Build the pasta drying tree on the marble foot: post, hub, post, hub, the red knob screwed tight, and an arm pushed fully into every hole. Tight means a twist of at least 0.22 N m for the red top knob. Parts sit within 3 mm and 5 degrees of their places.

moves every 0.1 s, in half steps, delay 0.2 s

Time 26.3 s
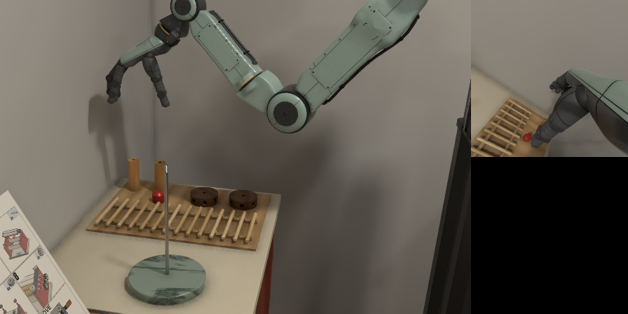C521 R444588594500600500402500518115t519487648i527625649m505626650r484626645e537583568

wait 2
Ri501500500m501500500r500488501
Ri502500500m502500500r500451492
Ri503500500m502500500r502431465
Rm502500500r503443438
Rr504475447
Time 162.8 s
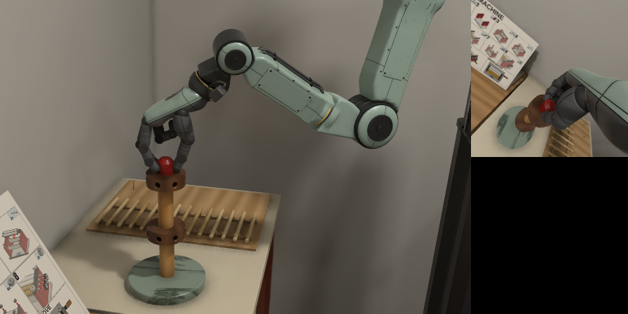C521 R470599515498600500401498514022t517535648i532575649m508577649r487551567e575580538

R501504504t510523493i497490497m500488495
R500502502t502508498i499497499m500496499
R500500500t498500500i500501500m500501500
Rt499500500
R500500502500502498500t499500500
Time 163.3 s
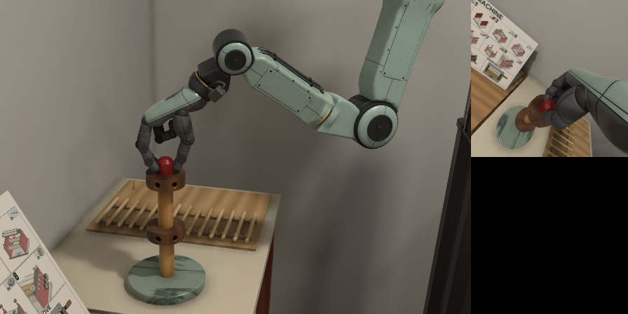C521 R469599515499600500401499514024t518534648i532576649m508578650r487551567e574580538

Rt500500499i500501500m500501500
Rt500498499i500502500m500503500
R502500500t500493500i499507500m500507500r500499503
Rt501489500i499512500m500509500r500497507
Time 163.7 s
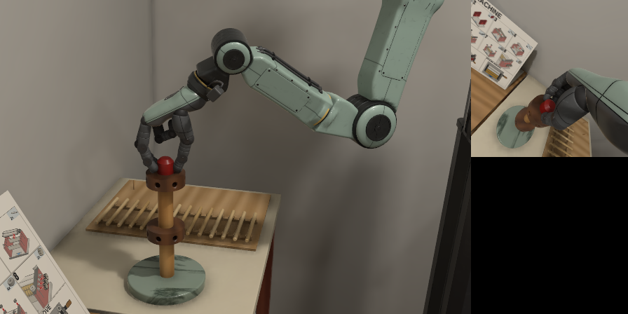C521 R469599516499600500401499515028t517532648i532578649m508580650r487551567e574580538

Rt502493501i499509501m500506500r500497508
Ri500503500r500499507
Ri500499500r500500505
Ri500499500
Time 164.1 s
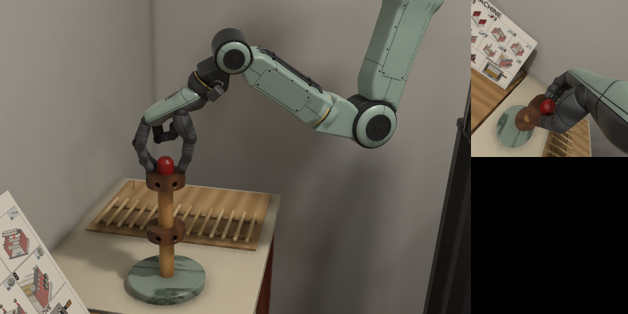C521 R470599516500600500401500515047t519523648i531590650m508589650r487548575e574580538

R500496500r500500502
R500478500
R501460506m501500500
R499462531500508500500
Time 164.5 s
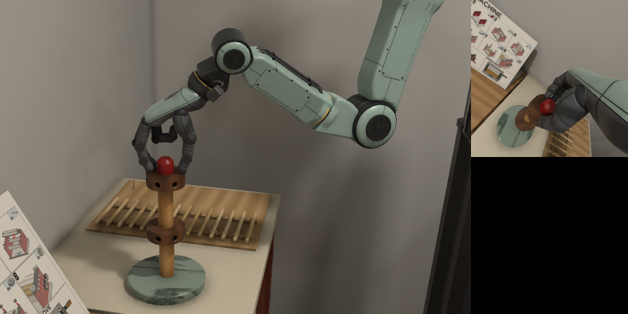C521 R470598516500600500401500515047t519523649i531589650m508589650r487548579e573580538

R498478559500516500500
R498500584500522498500
R498518600500526498500
R498530604500528500500
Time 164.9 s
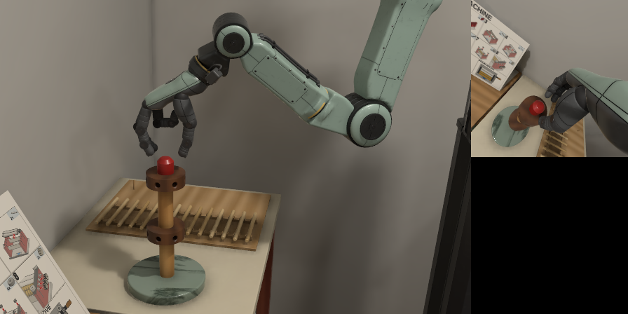C521 R469592522499600500402499521047t519523649i531589650m509589650r487548579e571580538

R498536602500528500500
R499544598500530498500
R497548596502530500500
R498552594502530500500
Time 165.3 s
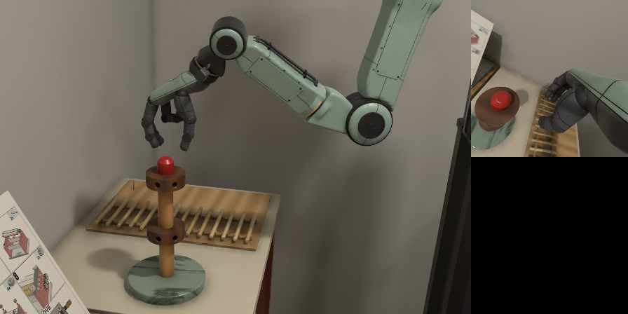C521 R469598547501600499410501543047t519523649i531589650m509589650r487548579e574580543

R500556593502528500500
R501558591502526500500
R502556587503524503500
R502546570503520503500
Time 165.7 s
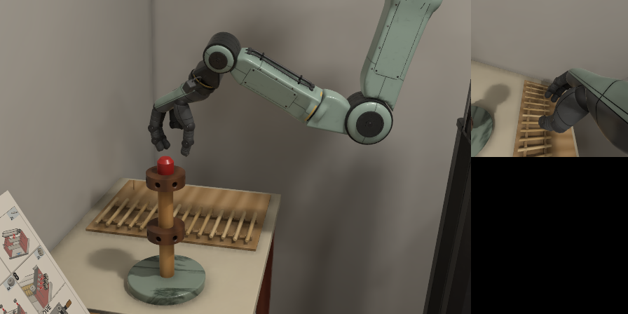C521 R469610568501600499421502562047t519523649i531589650m509589650r487548579e576581546

R505534548502514500500
R502516525502508500500
hold
hold
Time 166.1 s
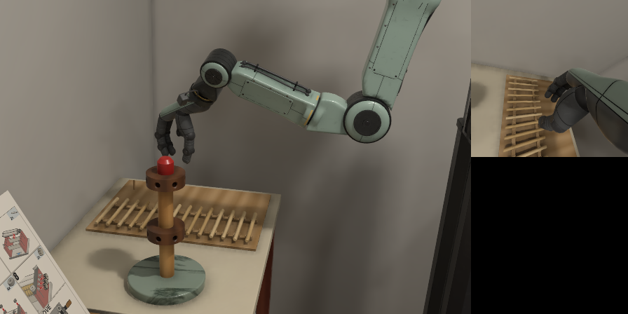C521 R469619581500600499430501571047t519523649i531589650m509589650r487548579e576581548

hold
hold
hold
Re496514501
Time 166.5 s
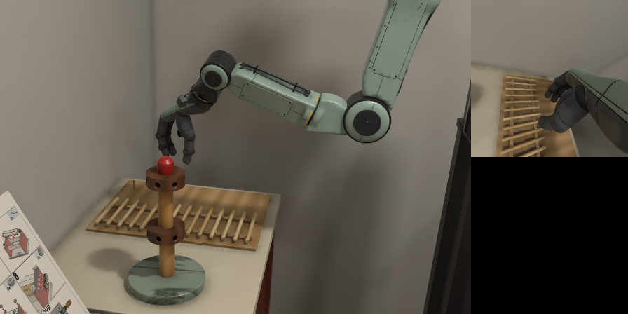C521 R469619582500600500430500572047t519523649i531589650m509589650r487548579e576581548

Re494526501
Re491530502
Re491526502
Re491520502
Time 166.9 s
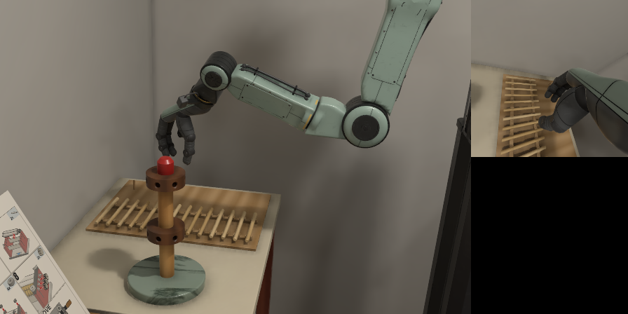C521 R469619582500600500430500572047t519523649i531589650m509589650r487548579e575585548

R500500500
hold
hold
hold
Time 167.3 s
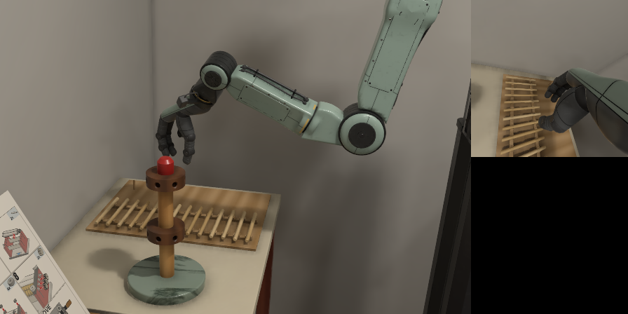C521 R469619582500600500430500572047t519523649i531589650m509589650r487548579e574588548

hold
R500498500
Re494512501
Re491524502
R500500500e489528502
Re489524502
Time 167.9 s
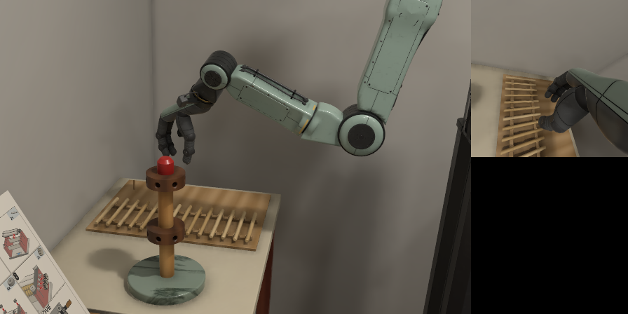C521 R469619582500600500430500572047t519523649i531589650m509589650r487548579e573590548

R500502500e491520502
Re494514501
hold
hold
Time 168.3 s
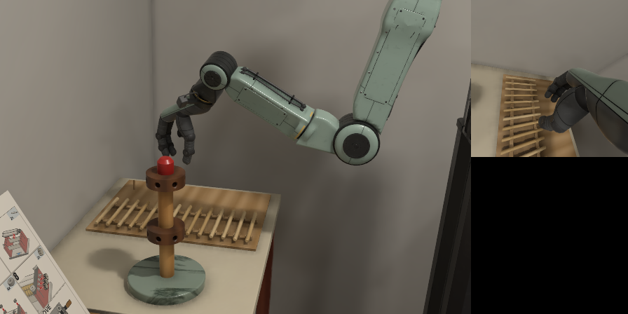C521 R469619582500600500430500572047t519523649i531589650m509589650r487548579e572595549

hold
hold
R483512504500494500500t500504500i500498500m500497500
R461524507499488498500t500507500i500494500m500494500
R442536511497482497500t500510500i500491500m500491500
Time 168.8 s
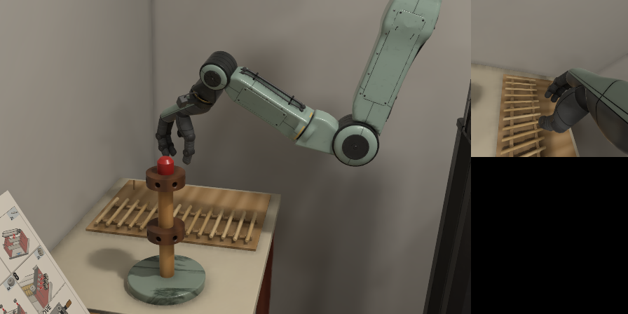C521 R469619582500600500430500571046t519523649i531588650m509589650r487548579e571595549

R427546513497476497500t500510500i500490500m500490500
R421550512497474495500t500503500i500496500m500497500
R419550511497474495500t501508498i499497499m499496499r500500499
R422552510498474500500t500500499i500499500m500499500r500500501
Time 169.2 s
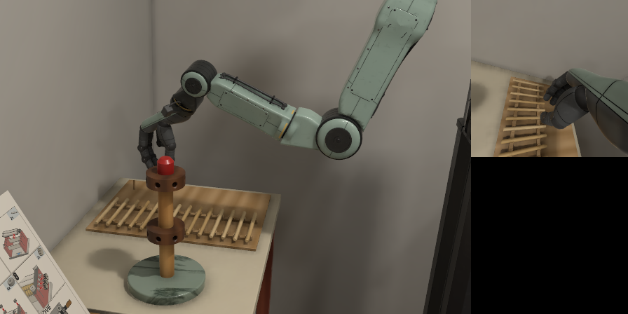C521 R453629584505600498418505558024t519535649i531578650m509578650r487548579e559591553

R422552508499474504500t500502500i500497500m500496500
R427550505501474506500i500497501r500500501
R431548504502474507500t500502501i500497500m500497500
R440546502502476509500t500505499i499498499m500497499r500500499
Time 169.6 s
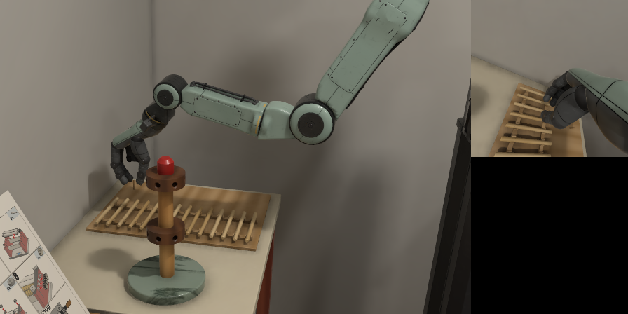C521 R436641586506600498409506540019t520537648i531575650m508575650r487548580e545584557

R448542502502480509500t501516495i499492497m499492497r500500496
R454540501502482509500t500499500i500501500m500501500r500500499
R463538501501484506500t500502500i500499500m500499500r500500499
R473534500501486504500t501506498i500497499m500497499r500501497
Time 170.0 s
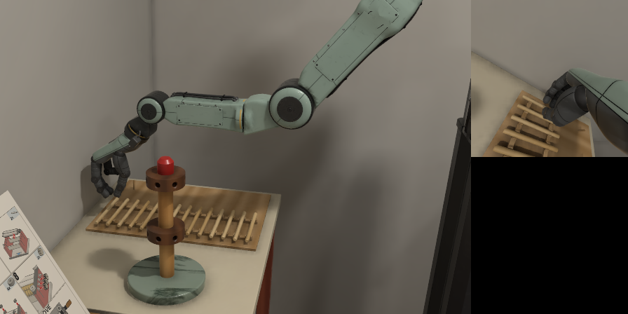C521 R424651586502600500403502525004t520547646i530570648m508569648r487548578e534576561

R485520501t501510497i499495499r500500496
R496508499500498502500t499493503i501503502m500504502r500500503
Rt499488504
Rt499490503
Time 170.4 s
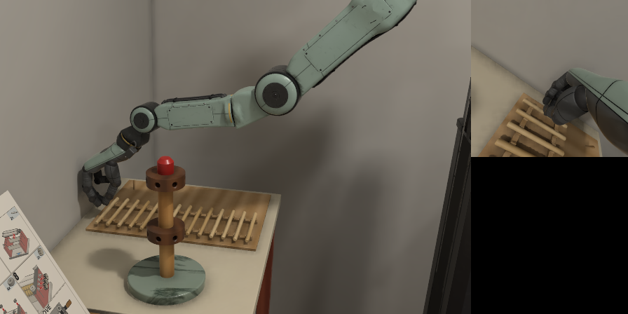C521 R420655586501600500402501519000t521551645i530568648m508567647r487549575e529572563

Rr500500501
R500514502500498500500
R500530502500498502500
R500532500
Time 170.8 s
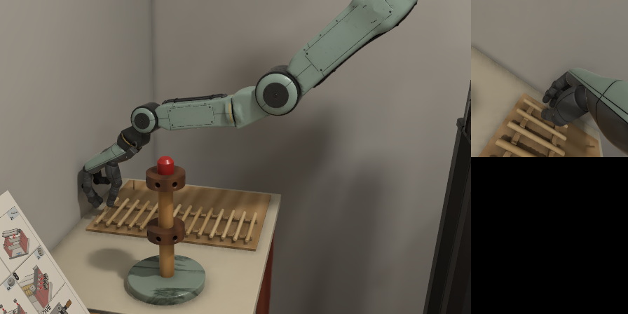C521 R420657586500600500402500518015t520539649i531573650m508573650r487549580e528571563

R500528500
R500516500
hold
hold
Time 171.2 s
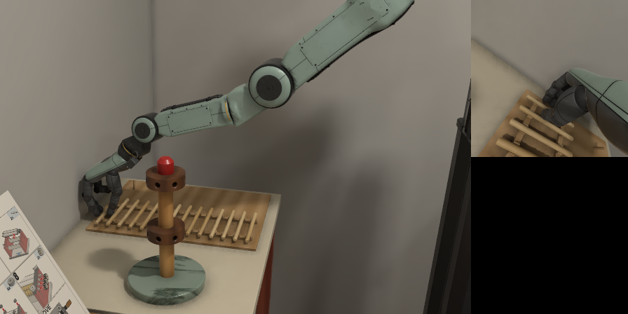C521 R420662586500600500402500518014t520540649i531573650m508573650r487549580e525567565

hold
Rt500499500
Rt500503500i500496500m500497500
Rt500505500i500494500m500495500
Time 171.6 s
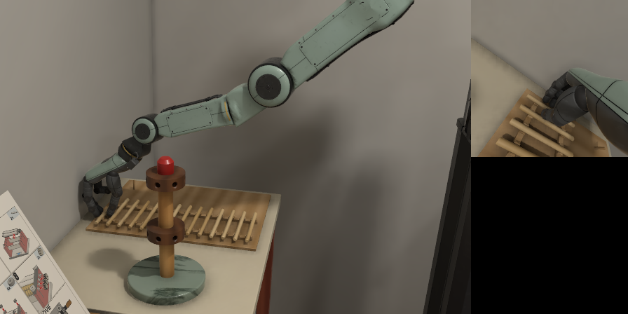C521 R420662586499600500402500518014t520540649i531573650m508573650r487549580e525567564

Rt500505500i500494500m500495500
Rt500500499i500496500m500495500
Rt500503499i499497499m500498499
Rt501511497i498494498m500496498r500500498
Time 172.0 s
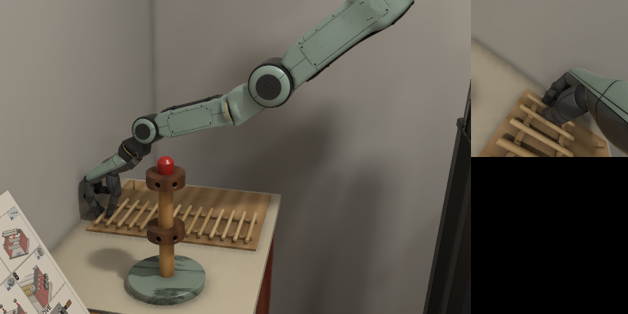C521 R420662586499600500402500518007t520542649i532568651m508569650r487549580e525568564

R500494500t502519494i498492496m500494496r500500496
R500480500t502521493i498490496m499492496
R500470500r500500496
R500468500r500500497
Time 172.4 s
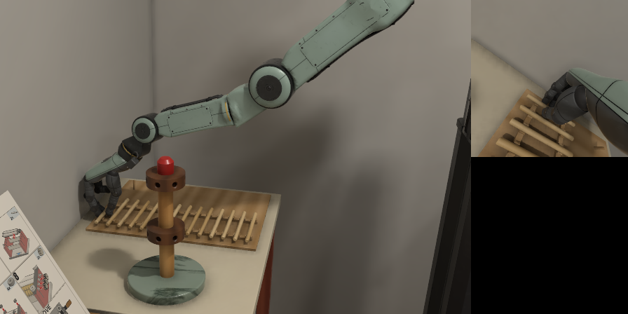C521 R420661586499600500402500518005t519544648i531567650m508568650r487549576e527569564

R500476500m500491496r500500497
R500488500i498489496r500501497
hold
Rr500501497
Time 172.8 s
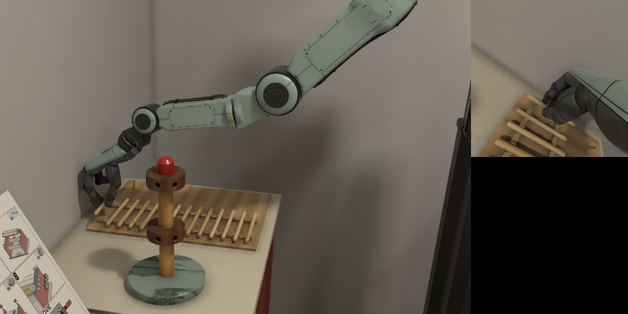C521 R420655586499600500402499518004t519544648i531567650m508568650r487549572e530572563

hold
R502492492500500498500r500501497
R507478473499502496500
R511468447500504492500
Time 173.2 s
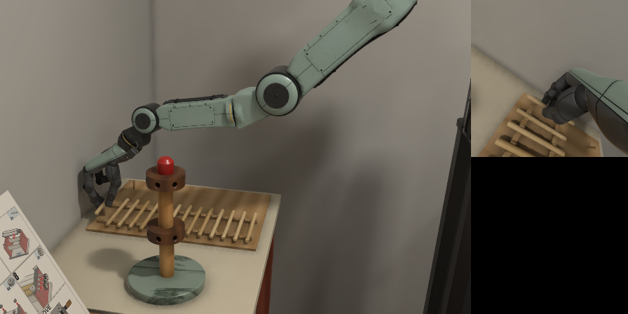C521 R420655586500600500402500518004t519544649i531567650m509568650r487550569e530572563

R515464421498504489500
R515466405497504487500
R512470398497504485500
R511476396497504485500
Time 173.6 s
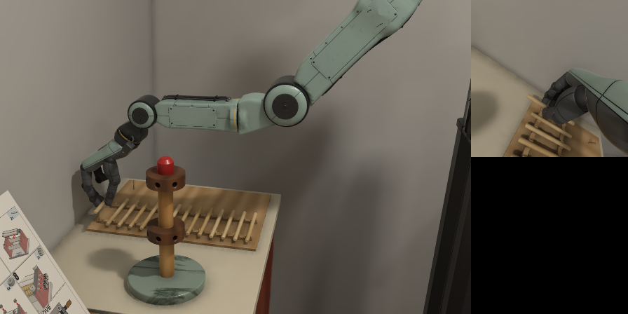C521 R423648573505600499402506520004t519544649i531567650m509568650r487551568e533576557

R511480394497504487500
R513482394497504487500
R515482395499504487500
R515484395498504489500
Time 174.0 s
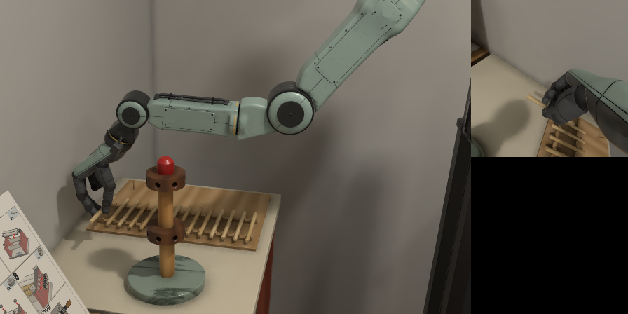C521 R427643547516599496404517524004t519544649i531567650m509568650r487551568e533577545

R517488393496502491500
R521488396498502491500
R525490397498504491500
R529490398498504493500
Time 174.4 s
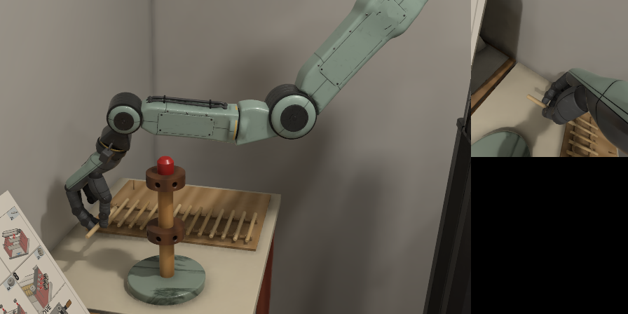C521 R431640524523597495406523526004t519544649i531567650m509568650r487551568e533576535

R536490400499502494500
R544490404499502494500
R549490407499504496500t504519493i498490496r500501499
R558490413499504496500
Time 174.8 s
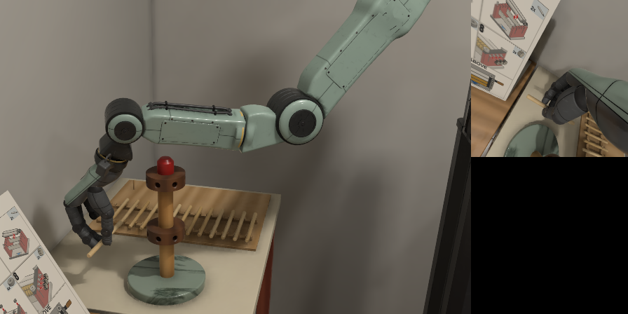C521 R439638502527596494408527528004t519544649i531567650m509568650r487551568e535576526

R568490422498502493500
R568492440498502493500
R557498466499502494500
R540500487
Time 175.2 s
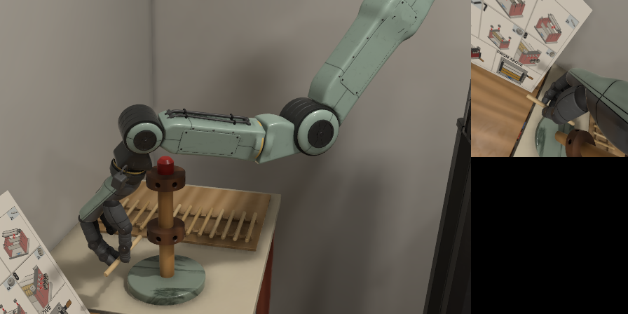C521 R451636486529595492410530530004t520544648i532567650m509568650r487552567e540579521

R517500498
R504500501499500498500
hold
hold
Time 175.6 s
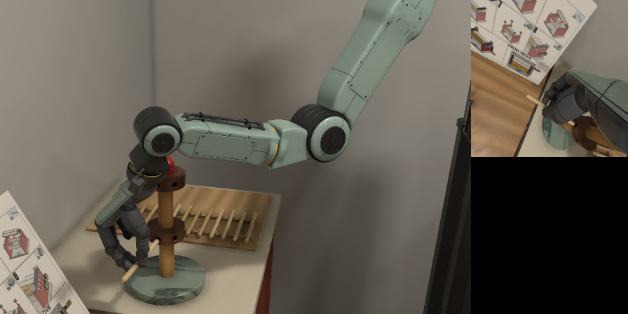C521 R458635483531595492410532531004t520544648i532567650m509568650r487552567e546582520

R501500506
R503500515
R506500520
R505500522
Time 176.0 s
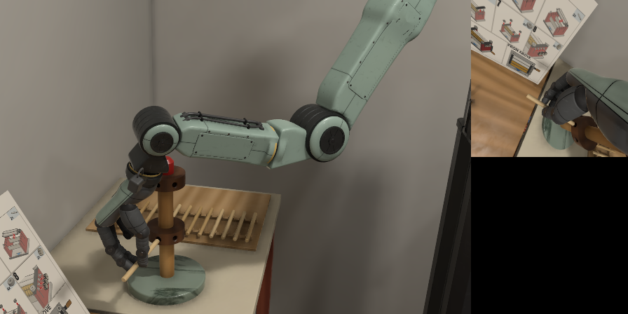C521 R459636484531595491411533531004t520544648i532567650m509568650r487552567e546582520

R507500524
R507500524
R506502520
R503502513
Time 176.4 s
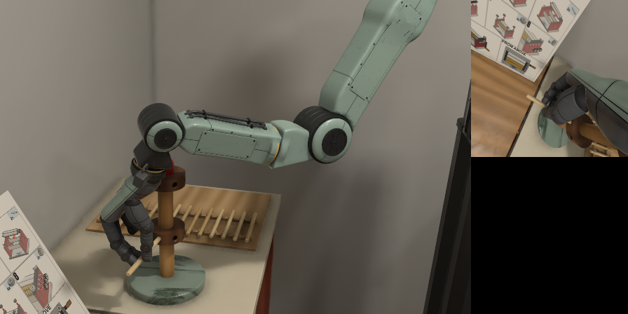C521 R460636490531595491411533531004t520544648i532567650m509568650r487552567e548584524

hold
hold
Rt502514495i498493497m499493496
Rt501505499i499497499m500498499
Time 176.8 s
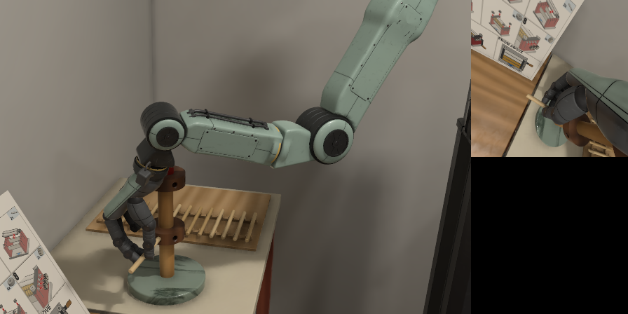C521 R460636491531595491411533531004t520544648i532567650m509568650r487552567e549585525

Rt500499500i500501500m500501500
hold
Ri500501500m500501500
Rt500500499i500501500m500501500
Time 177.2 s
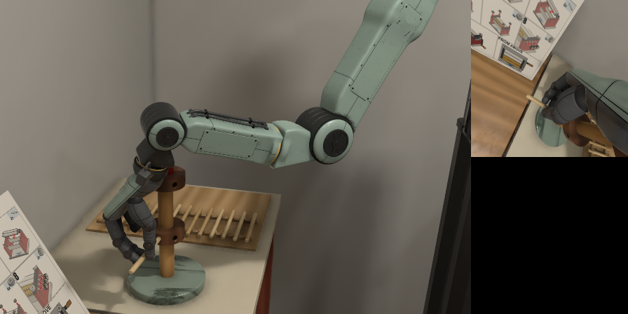C521 R460636491532595491411533531008t520542649i532569650m509569650r487552567e549585525

Rt500498500i500503500m500503500
Rt500494500i500506500m500505500r500499504
Rt500495500i499505500r500497507
Rt500498500r500497508
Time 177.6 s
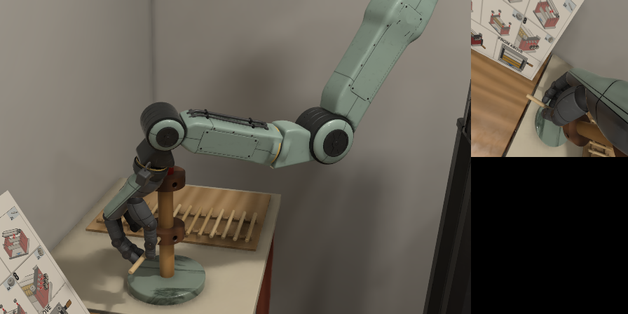C521 R460636491532595491411533531014t520540649i532572650m509572650r487551568e549585525

Rr500499507
Rm499500500r500500505
Rt499500500r500500503
Rr500500502
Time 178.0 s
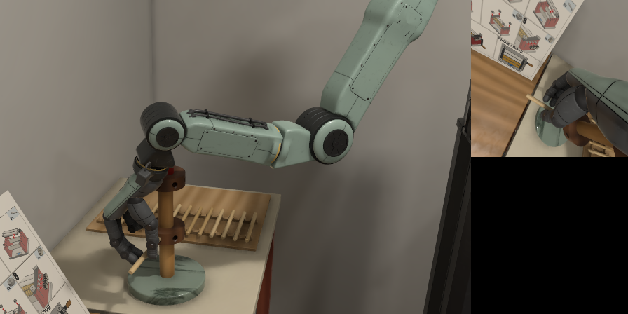C521 R460636491532595491411533531019t520537649i531575650m509575650r487549578e549585525

hold
R500496502t500501500i500498500m500498500
R493480502t500503499i500498499m500498499
R483466510t501507499i499496499m500497499r500500498
R463472532501498502500t500499500i500499500m501500500r500499500
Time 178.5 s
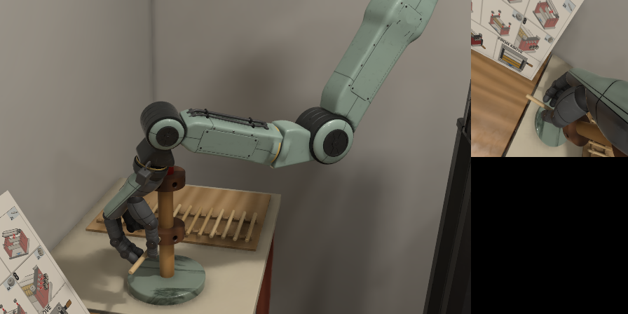C521 R460635491532595491411533531017t519538648i531574650m508574650r487549579e549585525

R447488557501496504500t500501500i500499500m500499500r500499500
R443502573501496506500t500498501i500501501m500501501r500500501
R445510582501496506500i500501500
R450516587501494506500m500501500
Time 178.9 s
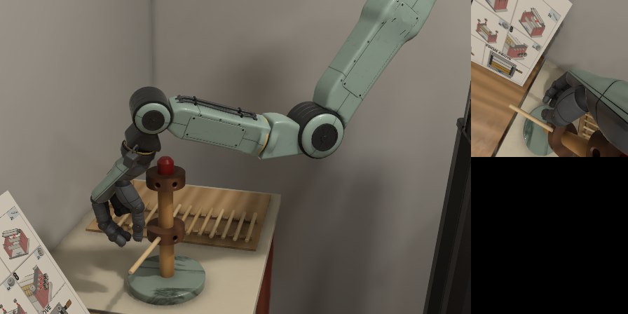C521 R451631500530595492409531529013t520540648i531572650m508572649r487548579e544582526

R454518588500494508500
R460520589502496509500
R465522592502496509500
R469524593502496511500
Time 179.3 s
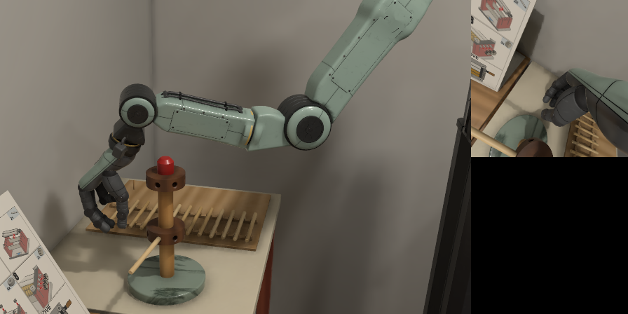C521 R439635522525597494407526525015t520539649i531573650m508573650r487548579e539580535

R473524594502496511500
R479526596502496511500
R483528595502496511500
R485528595502496509500
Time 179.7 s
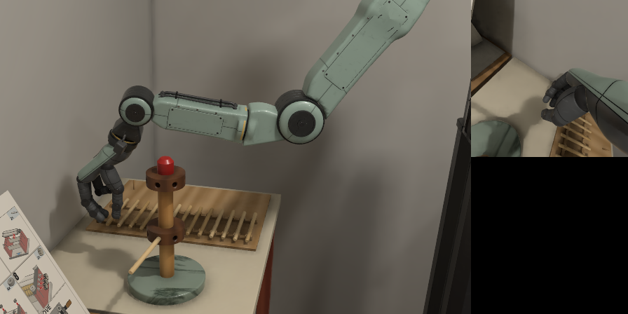C521 R433639540520598495405520523015t520539649i531573650m508573650r487548579e538580541

R487528596502496509500
R489530596503496511500
R492532595502498511500
R492532595502498509500
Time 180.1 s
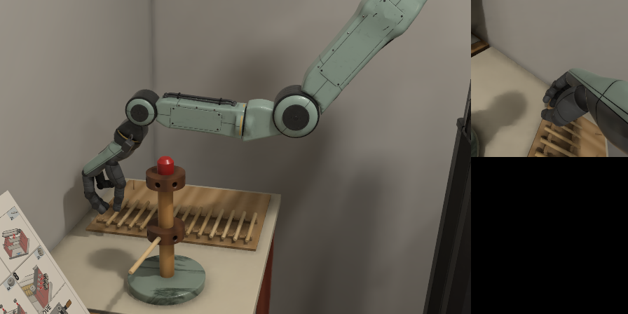C521 R430646561514599497403514520015t520539649i531573650m508573650r487548579e537580550

R491530588502498507500
R494528568503498505500
R495524546501498504500
R497514522
